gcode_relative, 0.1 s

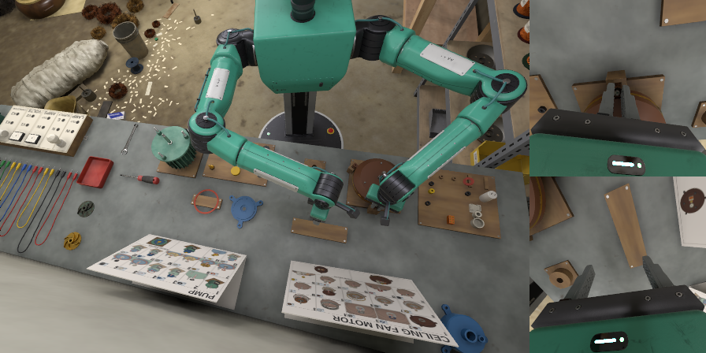R 632 47 934, 0 0 -100, 93 -36 0, 80. L 599 255 854, 0 0 -100, -47 -88 0, 12. Base. Camera 864 -38 1810, -38 -11 -92, -2 99 -12

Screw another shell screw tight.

T2 G91 G1 X-0.2 Y1.6 Z-0.5 A0.0 B0.1 C11.8 S12.0
